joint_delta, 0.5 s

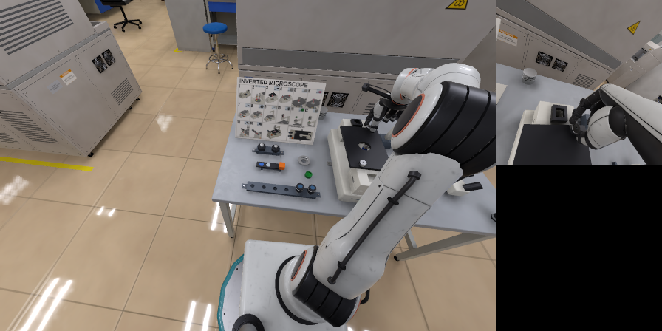R joints 29 24 89 -12 35 -4, 687 -330 890, 0 0 -100, 85 -53 0, 0, tips 4 53 176, 38 79 178, 9 63 108, -13 57 96, -30 57 86. Torso joints 377. Base. Camera 15 161 1435, 59 5 -80, 9 -100 0

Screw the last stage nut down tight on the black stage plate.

Rt510499499i492500499m500500499r500500500l500500500 B500500500
